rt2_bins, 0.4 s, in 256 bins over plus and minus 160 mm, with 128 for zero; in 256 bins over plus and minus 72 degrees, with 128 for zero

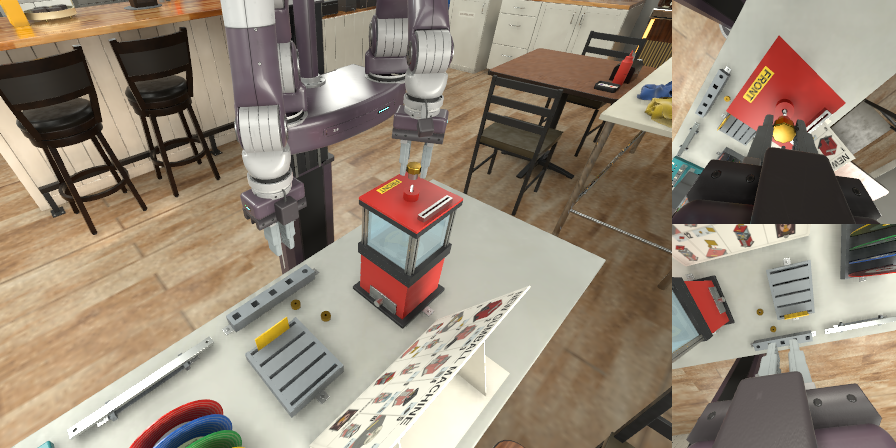R 302 -378 334, 0 0 -100, -2 -100 0, 17. L 363 -76 388, 0 1 -100, 87 48 0, 31. Base. Camera 721 -618 772, -57 51 -64, 68 73 -2

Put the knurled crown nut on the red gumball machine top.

0 128 128 128 128 128 128 209 128 128 127 128 128 128 255 128 128 128
